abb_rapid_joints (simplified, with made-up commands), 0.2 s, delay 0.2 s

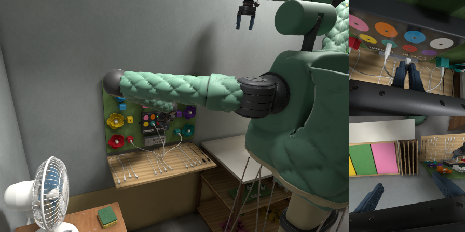R joints -18 135 40 101 -46 93 -144, 659 -338 883, 0 0 -100, 0 100 0, 110. L joints 90 41 -119 108 35 -51 -94, 825 149 244, 61 -10 -78, -17 -99 -1, 10. Torso joints 902. Base. Camera -402 910 906, 76 -53 -38, -56 -83 5
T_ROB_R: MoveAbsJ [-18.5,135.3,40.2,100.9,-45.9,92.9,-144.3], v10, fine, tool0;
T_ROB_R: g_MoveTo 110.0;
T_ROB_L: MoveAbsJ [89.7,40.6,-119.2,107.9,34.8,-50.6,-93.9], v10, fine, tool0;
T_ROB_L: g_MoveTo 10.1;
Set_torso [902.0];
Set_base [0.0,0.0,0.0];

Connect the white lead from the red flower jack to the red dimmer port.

T_ROB_L: MoveAbsJ [89.1,40.4,-118.7,107.0,33.6,-50.3,-93.0], v30, fine, tool0;
T_ROB_L: g_MoveTo 0.4;
Set_base [0.1,0.0,0.0];
